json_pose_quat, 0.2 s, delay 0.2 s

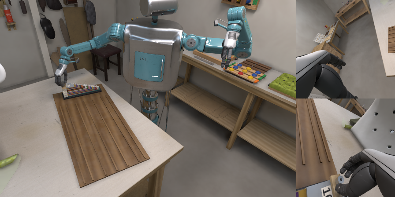R 240 -587 136, -1 0 -100, 98 -18 -1, 25, tips 15 27 124, 24 67 126, 6 67 125. L 314 411 510, 0 0 -100, -100 0 0, 96, tips 15 12 123, 21 -106 124, 4 -106 125. Base. Camera 1312 241 937, -79 -15 -59, -23 97 5
{"right": {"position": [0.240, -0.587, 0.136], "rotation": [0.002, -0.770, -0.638, 0.002], "gripper": 0.025, "thumb": [0.015, 0.027, 0.124], "index": [0.024, 0.067, 0.126], "middle": [0.006, 0.067, 0.125]}, "left": {"position": [0.314, 0.411, 0.510], "rotation": [0.002, 0.707, -0.707, 0.001], "gripper": 0.096, "thumb": [0.015, 0.012, 0.123], "index": [0.021, -0.106, 0.124], "middle": [0.004, -0.106, 0.125]}, "base": [0.000, 0.000, 0.000]}

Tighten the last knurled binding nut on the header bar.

{"right": {"position": [0.241, -0.586, 0.136], "rotation": [0.000, -0.461, -0.887, -0.001], "thumb": [0.015, 0.026, 0.124], "middle": [0.006, 0.066, 0.125]}}
